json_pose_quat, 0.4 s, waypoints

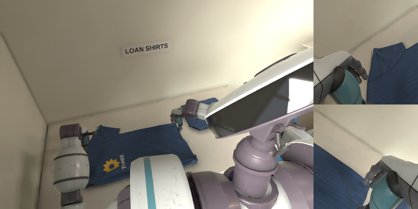R 731 -25 98, 0 1 -100, 98 21 1, 60, tips 21 18 154, 30 98 155, 5 99 155. L 643 531 96, -1 0 -100, -98 -19 1, 60, tips 21 -18 153, 30 -98 154, 6 -98 154. Base. Camera -130 212 959, 78 -10 -62, -13 -99 -1
{"right": {"position": [0.731, -0.025, 0.098], "rotation": [0.000, -0.630, -0.776, -0.003], "gripper": 0.060, "thumb": [0.021, 0.018, 0.154], "index": [0.030, 0.098, 0.155], "middle": [0.005, 0.099, 0.155]}, "left": {"position": [0.643, 0.531, 0.096], "rotation": [0.003, 0.773, -0.635, -0.002], "gripper": 0.060, "thumb": [0.021, -0.018, 0.153], "index": [0.030, -0.098, 0.154], "middle": [0.006, -0.098, 0.154]}, "base": [0.000, 0.000, 0.000]}

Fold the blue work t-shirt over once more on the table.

{"right": {"position": [0.744, -0.023, 0.022], "rotation": [0.000, -0.631, -0.776, -0.004], "middle": [0.005, 0.098, 0.155]}, "left": {"position": [0.655, 0.532, 0.022], "rotation": [0.004, 0.772, -0.635, 0.000], "thumb": [0.021, -0.017, 0.153], "middle": [0.006, -0.097, 0.154]}}
